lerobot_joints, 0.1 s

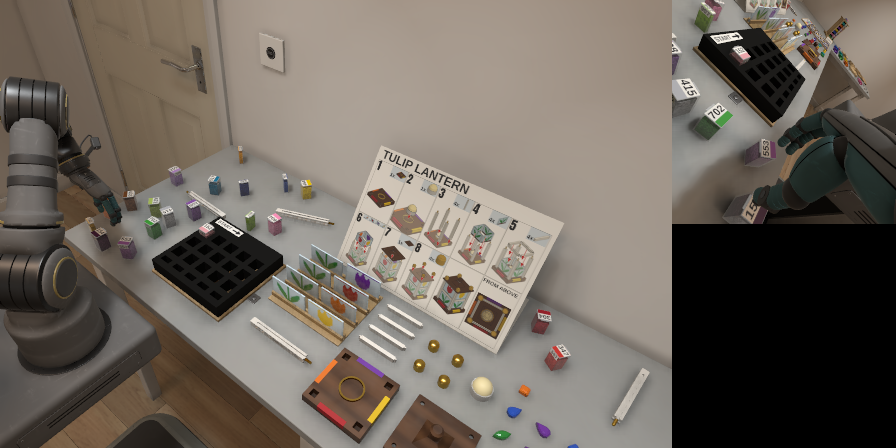R joints -37 37 27 97 -31 87 167, 301 259 904, 1 -1 -100, -2 -100 1, 50, tips 12 8 105, 18 70 105, 4 71 106. Torso joints 548. Base. Camera -59 -657 1627, 62 44 -65, 62 -79 5
{"j1.pos": -36.8, "j2.pos": 36.6, "j3.pos": 26.6, "j4.pos": 96.9, "j5.pos": -30.8, "j6.pos": 87.2, "j7.pos": 166.6, "grip.pos": 62, "thumb_x.pos": 12.3, "thumb_y.pos": 8.0, "thumb_z.pos": 104.5, "index_x.pos": 17.8, "index_y.pos": 70.3, "index_z.pos": 105.2, "middle_x.pos": 3.5, "middle_y.pos": 71.2, "middle_z.pos": 105.6, "t1.pos": 548.0, "forward.pos": 0.0, "left.pos": 0.0, "turn_left.pos": 0.0}

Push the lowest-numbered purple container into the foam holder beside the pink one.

{"j1.pos": -40.8, "j2.pos": 39.8, "j3.pos": 27.5, "j4.pos": 94.4, "j5.pos": -29.1, "j6.pos": 87.9, "j7.pos": 170.9, "grip.pos": 62, "thumb_x.pos": 12.4, "thumb_y.pos": 7.9, "thumb_z.pos": 104.5, "index_x.pos": 17.9, "index_y.pos": 70.1, "index_z.pos": 105.2, "middle_x.pos": 3.5, "middle_y.pos": 71.8, "middle_z.pos": 105.5, "t1.pos": 548.0, "forward.pos": 0.0, "left.pos": 0.0, "turn_left.pos": 0.0}
